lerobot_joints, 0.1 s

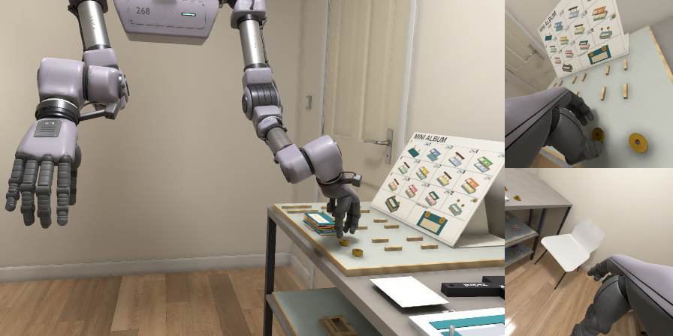R joints 21 -12 73 -14 -58 4, 606 -172 991, 0 0 -100, 100 0 0, 96, tips 15 -12 123, 26 105 124, 5 106 125, -16 106 122, -40 102 103. L joints 14 5 55 -25 -91 130, 382 421 858, 0 1 -100, 61 -79 -1, 36, tips 15 -21 124, 23 -72 125, 5 -72 125, -11 -40 66, -27 -37 59. Torso joints 749. Base. Camera 1258 -31 1154, -96 23 -15, 23 97 3
{"right_j1.pos": 21.1, "right_j2.pos": -12.3, "right_j3.pos": 73.2, "right_j4.pos": -14.0, "right_j5.pos": -57.8, "right_j6.pos": 4.2, "right_grip.pos": 100, "right_thumb_x.pos": 15.0, "right_thumb_y.pos": -12.0, "right_thumb_z.pos": 123.1, "right_index_x.pos": 25.9, "right_index_y.pos": 105.4, "right_index_z.pos": 124.4, "right_middle_x.pos": 5.0, "right_middle_y.pos": 106.3, "right_middle_z.pos": 125.3, "right_ring_x.pos": -16.1, "right_ring_y.pos": 106.2, "right_ring_z.pos": 121.7, "right_little_x.pos": -39.7, "right_little_y.pos": 102.0, "right_little_z.pos": 103.2, "left_j1.pos": 13.6, "left_j2.pos": 5.3, "left_j3.pos": 54.6, "left_j4.pos": -24.6, "left_j5.pos": -91.3, "left_j6.pos": 130.1, "left_grip.pos": 37, "left_thumb_x.pos": 14.9, "left_thumb_y.pos": -21.4, "left_thumb_z.pos": 124.1, "left_index_x.pos": 22.8, "left_index_y.pos": -72.3, "left_index_z.pos": 125.0, "left_middle_x.pos": 5.0, "left_middle_y.pos": -72.3, "left_middle_z.pos": 125.1, "left_ring_x.pos": -11.3, "left_ring_y.pos": -40.1, "left_ring_z.pos": 66.2, "left_little_x.pos": -27.0, "left_little_y.pos": -37.4, "left_little_z.pos": 59.5, "t1.pos": 748.6, "forward.pos": 0.0, "left.pos": 0.0, "turn_left.pos": 0.0}

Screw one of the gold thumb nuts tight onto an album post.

{"right_j1.pos": 21.1, "right_j2.pos": -12.3, "right_j3.pos": 73.3, "right_j4.pos": -14.0, "right_j5.pos": -57.8, "right_j6.pos": 4.2, "right_grip.pos": 100, "right_thumb_x.pos": 15.0, "right_thumb_y.pos": -12.0, "right_thumb_z.pos": 123.1, "right_index_x.pos": 25.9, "right_index_y.pos": 105.4, "right_index_z.pos": 124.4, "right_middle_x.pos": 5.0, "right_middle_y.pos": 106.3, "right_middle_z.pos": 125.3, "right_ring_x.pos": -16.1, "right_ring_y.pos": 106.2, "right_ring_z.pos": 121.8, "right_little_x.pos": -39.7, "right_little_y.pos": 102.0, "right_little_z.pos": 103.2, "left_j1.pos": 14.7, "left_j2.pos": 5.3, "left_j3.pos": 51.3, "left_j4.pos": -23.9, "left_j5.pos": -89.2, "left_j6.pos": 131.2, "left_grip.pos": 38, "left_thumb_x.pos": 15.2, "left_thumb_y.pos": -21.5, "left_thumb_z.pos": 123.9, "left_index_x.pos": 22.6, "left_index_y.pos": -72.4, "left_index_z.pos": 125.0, "left_middle_x.pos": 5.0, "left_middle_y.pos": -72.5, "left_middle_z.pos": 124.9, "left_ring_x.pos": -11.3, "left_ring_y.pos": -40.0, "left_ring_z.pos": 66.7, "left_little_x.pos": -27.1, "left_little_y.pos": -36.7, "left_little_z.pos": 59.5, "t1.pos": 748.6, "forward.pos": 0.1, "left.pos": -0.1, "turn_left.pos": 0.0}
